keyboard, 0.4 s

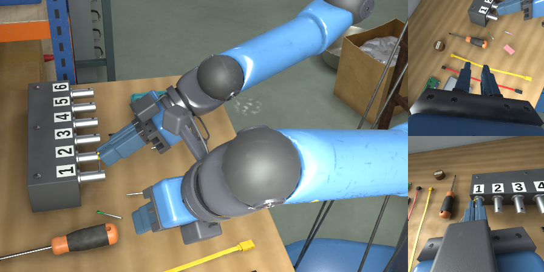R -135 625 732, -81 47 -34, -39 0 92, 4. L -43 537 507, -50 77 41, 82 26 51, 24. Camera 710, 2 62 78, 100 -4 0

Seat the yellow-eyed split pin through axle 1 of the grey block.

R> f3 w1 x4
